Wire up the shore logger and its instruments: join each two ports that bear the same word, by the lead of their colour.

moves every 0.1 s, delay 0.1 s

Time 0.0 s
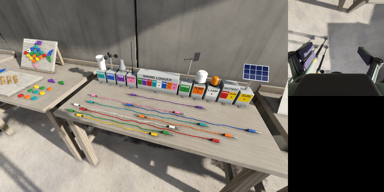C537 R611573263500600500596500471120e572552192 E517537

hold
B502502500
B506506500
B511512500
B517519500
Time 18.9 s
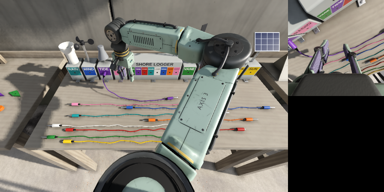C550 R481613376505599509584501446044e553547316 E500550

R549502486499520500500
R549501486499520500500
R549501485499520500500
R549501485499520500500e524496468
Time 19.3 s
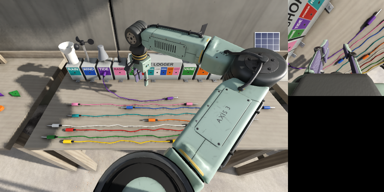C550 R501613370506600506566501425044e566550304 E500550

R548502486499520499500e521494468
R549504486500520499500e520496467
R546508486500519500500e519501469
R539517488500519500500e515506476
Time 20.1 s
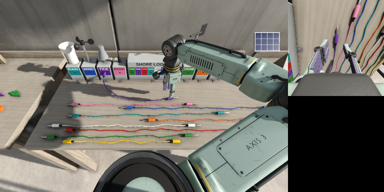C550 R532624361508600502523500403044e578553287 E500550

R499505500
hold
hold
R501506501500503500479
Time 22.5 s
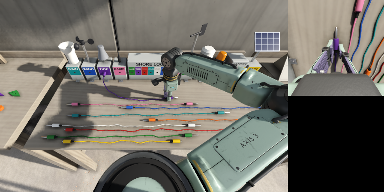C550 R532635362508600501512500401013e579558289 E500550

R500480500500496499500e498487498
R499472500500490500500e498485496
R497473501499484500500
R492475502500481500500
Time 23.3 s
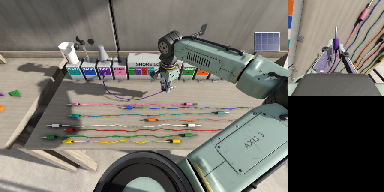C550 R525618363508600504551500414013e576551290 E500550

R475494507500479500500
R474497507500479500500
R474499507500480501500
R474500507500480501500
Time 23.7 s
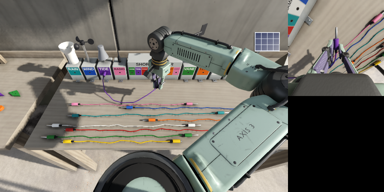C550 R514616366506600506574499432013e572551297 E500550

R474500507500480500500e490502516
R474500507500480500500e489501516
R474500507500480500500e489502516
R474500508501479501500e489505516
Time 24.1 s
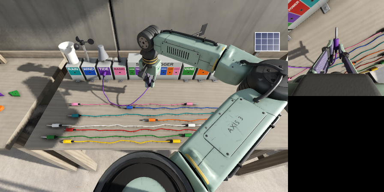C550 R504616369504600507590499456013e568552303 E500550

R475501509501480501500
R476503511500480500500
R478505514500480500500
R481508518500480500500
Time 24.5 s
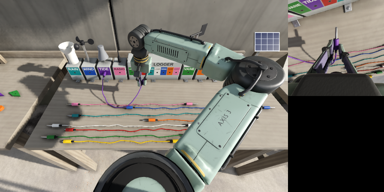C550 R494617373502600508599500484013e563555311 E500550

R486511521500482500500
R492512521500489500500e488507513
R497511519
R500506512501499500500
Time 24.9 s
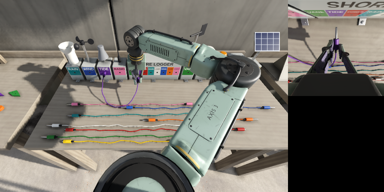C550 R490621382500600508600500501013e557559317 E500550

R500502504
hold
hold
R500500503
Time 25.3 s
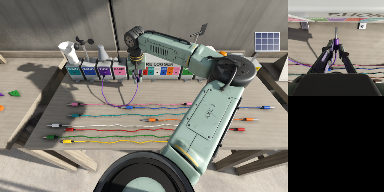C550 R490622383500600509600500501013e557559317 E500550

R500500506
R500500509
R500500509
R500500509
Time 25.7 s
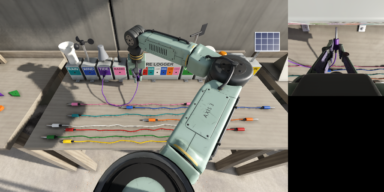C550 R490622386500600508600500501013e555560318 E500550

R500500509
R500499509
R500500510
R500500510
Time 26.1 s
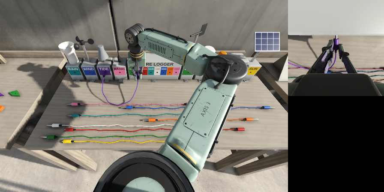C550 R490622389500600508600500501013e553561320 E500550

R500500511
R500500511
R500500511
R500501513503500501500e497498502
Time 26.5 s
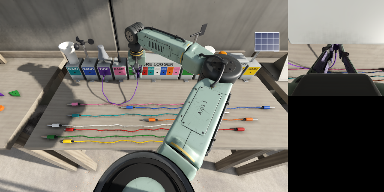C550 R490622392501600507600499501013e551561322 E500550

R500501513504500501500
R500501510504500501500
R500501509504500500500
hold
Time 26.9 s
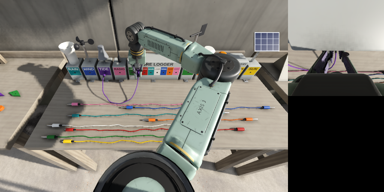C550 R490622394500600509600500502013e551561322 E500550

hold
R500500504502501500500
R500500501500501500513
hold
R500500500500500500500
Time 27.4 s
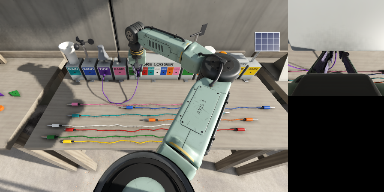C550 R490622394500600508600500501018e551561322 E500550

hold
R500498499
R500492496
R498484491
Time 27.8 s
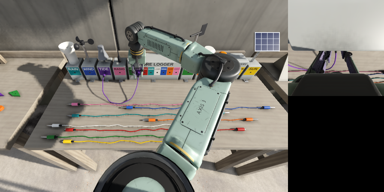C550 R490621393500600509600500501027e551560322 E500550

R490480484500496500500
R480481480500491500518
R472487479500486500500e496492501
R469494482500483500500e493496504
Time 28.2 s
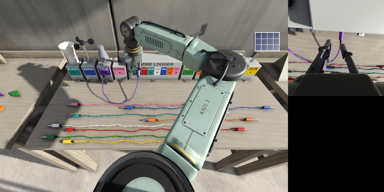C550 R483614386499600509599500512033e551557321 E500550

R466500483500481500500e490499507
R466503484499480500500e488503509
R467504485499481500500e487502509
R466504485500481501500
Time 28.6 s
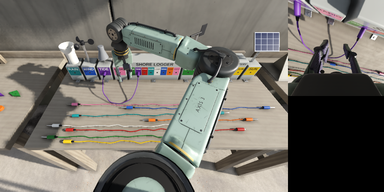C550 R469614379497600508592500539045e546557324 E500550

R467504485500481501500
R466504484500480501500
R466504485500481500500e483503510
R467503485500481500500e481501510
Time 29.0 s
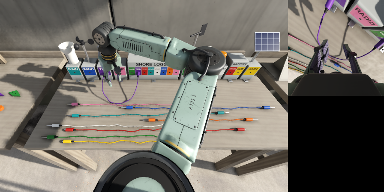C550 R456616373494600507579500562045e540559328 E500550

R466503484500481500500e480501510
R467504485500481501500
R466504485500481501500
R467503485500482501500
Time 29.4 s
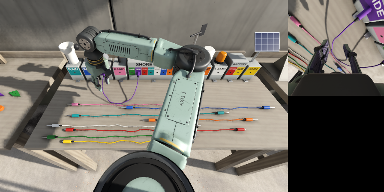C550 R442617366492600505559500581045e532561332 E500550

R466503484500481500500
R467504485501481500500e476502508
R466504484500481501500e473502508
R467503485500481501500e474503507
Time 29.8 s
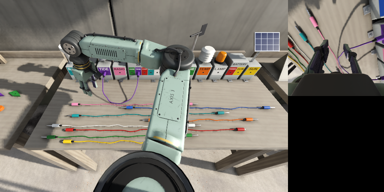C550 R428619360491600503535500594045e521562336 E500550

R467504485500481501500e472505507
R467505485500481500500e472505506
R468508485500482500500e473506505
R471511487500484501500e475507504
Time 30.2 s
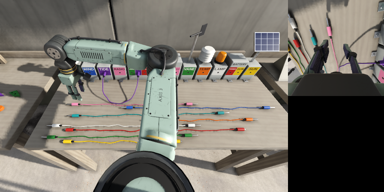C550 R415621354490600500509500600045e510564338 E500550

R480514491500490501500
R489515495500495500500
R496510498
hold
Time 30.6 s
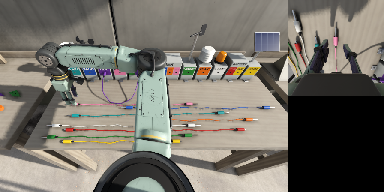C550 R409626351490600499499500600045e505567339 E500550

R500500500500500501500
hold
R501501500500500500479
R501506499
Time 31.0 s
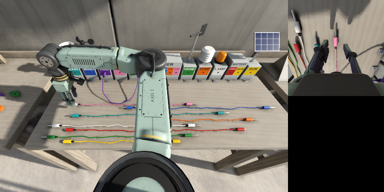C550 R409626351489599499499500600044e505567339 E500550

R501512499
R501516500501500501500
R501516500
R501513500
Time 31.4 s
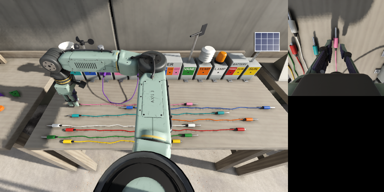C550 R409632351489599500499499600023e506570339 E500550

R500509500
R500506500
R500504500
R500502500
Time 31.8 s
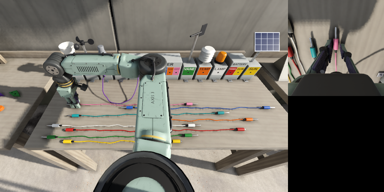C550 R409635351489599500499499600023e506572339 E500550

R500502500500500500476
hold
hold
hold
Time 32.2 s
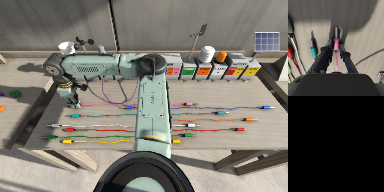C550 R409635350489599500499500600015e506572339 E500550

R500502501500500500500
hold
hold
hold
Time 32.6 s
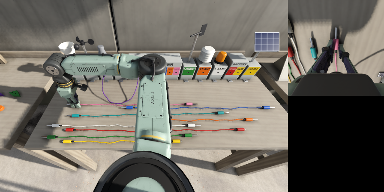C550 R409635351489599500499500600014e506572339 E500550

hold
hold
R500491501500502500500e500492500
R501480501500504500500e501485499
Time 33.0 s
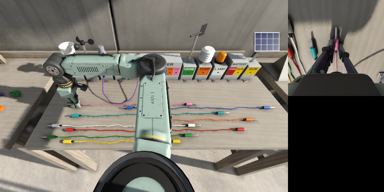C550 R409634351489599500500500600013e506572339 E500550

R502471501500509500500
R505471501500515500500
R509472504500518500500
R515475506499519500500
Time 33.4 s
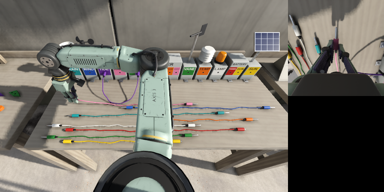C550 R411623351489599502518500598013e508565338 E500550

R520480508499520500500e516486496
R525487510500520500500e520487495
R527492511500520500500
R528496512500520500500
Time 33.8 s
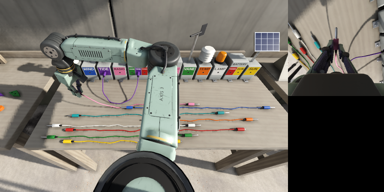C550 R421616355490599505545500589013e516560337 E500550

R528499511500520500500
R529500512500520500500
R529500511500519500500e523494492
R530500512500520499500
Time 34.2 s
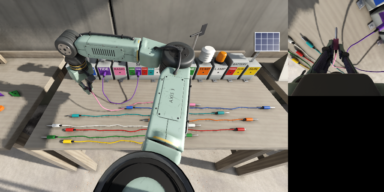C550 R433616360491599508568500573013e526559334 E500550

R529500511500520499500
R528500511499520500500
R529500512500519500500
R529500512500519500500e518495491
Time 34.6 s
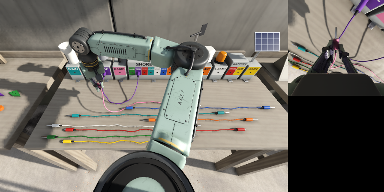C550 R444616365494599510586500551013e534558331 E500550

R528501512500520500500e517494491
R528501514500520500500
R526503516500520500500
R524505518500520500500
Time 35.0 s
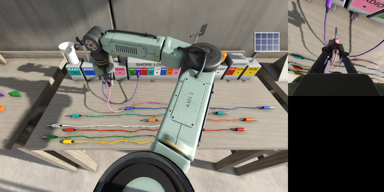C550 R456617371497599511597501525013e541557327 E500550

R520508521500518499500
R515510524500516499500e499503501
R508512523500510500500e495503503
R503511520501505500500
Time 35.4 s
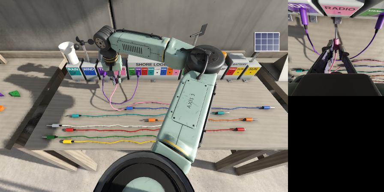C550 R462620380499599511600500503013e541558328 E500550

R500506512
R500502504
hold
hold
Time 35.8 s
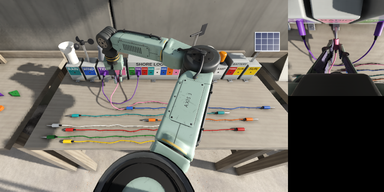C550 R462622383500599512600500501013e539559328 E500550

R500500503
R499499506499500500500
R499499509
R499500510
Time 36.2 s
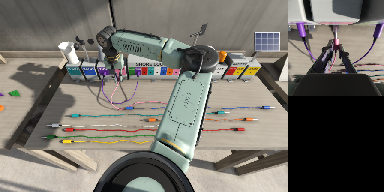C550 R462622385500599511600500502013e538559329 E500550

R500500511
R501500511
R500500511
R500500511
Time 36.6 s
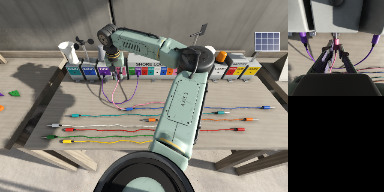C550 R462622389500599510600500501013e536560330 E500550

R500500513
R500500513
R500501512503500501500
R500501512504500501500
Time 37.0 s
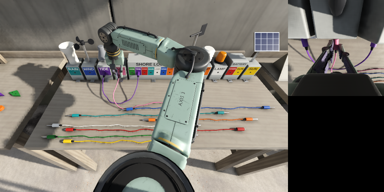C550 R462622392500600510600500501013e534561332 E500550

R500501511505500500500
R500501510504500500500
R500501509
Re499496500
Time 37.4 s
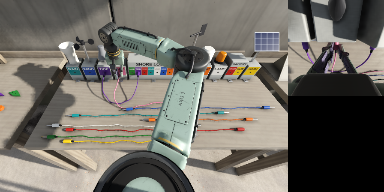C550 R462622394500599512600500501013e534561332 E500550

hold
hold
R500500504501500500500
R500500501499500500512
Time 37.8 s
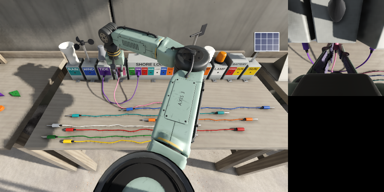C550 R462622394500599511600500501013e534560332 E500550

R500500500
hold
hold
hold
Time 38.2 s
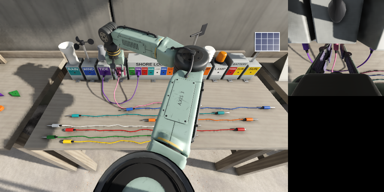C550 R462622393500599511600500501026e534560331 E500550

hold
R500499499
R501492495
R503484490500501500500
R512479484500504500500
